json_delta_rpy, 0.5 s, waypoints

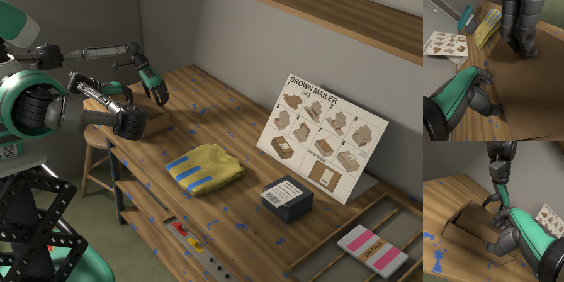R 459 14 107, 33 -3 -94, 94 -13 33, 47, tips 16 18 124, 21 79 125, 4 82 125, -12 78 122, -28 81 109. L 610 -4 69, 15 -1 -99, 10 100 0, 64, tips 15 -8 124, 20 -88 126, 4 -87 125, -12 -89 121, -28 -91 109. Base. Camera -389 -1398 1060, 56 59 -58, 72 -69 0

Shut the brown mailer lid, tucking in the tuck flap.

{"right": {"position": {"x": -6.6, "y": 1.1, "z": -13.8}, "rotation": {"roll": 1.0, "pitch": 6.7, "yaw": 0.1}, "grip": 0.60, "thumb": {"thumb_x": -0.9, "thumb_y": -5.7, "thumb_z": 0.5}, "index": {"index_x": -0.6, "index_y": 3.2, "index_z": 0.8}, "middle": {"middle_x": 0.9, "middle_y": 3.4, "middle_z": 0.5}, "ring": {"ring_x": 0.0, "ring_y": 4.7, "ring_z": -0.5}, "little": {"little_x": 0.1, "little_y": 3.2, "little_z": -0.2}}, "left": {"position": {"x": -0.6, "y": 0.3, "z": -0.8}, "rotation": {"roll": 0.2, "pitch": 0.0, "yaw": -0.3}, "grip": 0.71, "thumb": {"thumb_x": 0.2, "thumb_y": 2.9, "thumb_z": -0.1}, "index": {"index_x": 1.9, "index_y": -1.7, "index_z": -1.0}, "middle": {"middle_x": 0.0, "middle_y": -0.2, "middle_z": 0.0}, "ring": {"ring_x": 0.0, "ring_y": 0.4, "ring_z": 0.0}, "little": {"little_x": 0.0, "little_y": -0.1, "little_z": 0.1}}, "base": {"forward": -0.1, "left": 0.0, "turn_left": 0.0}}
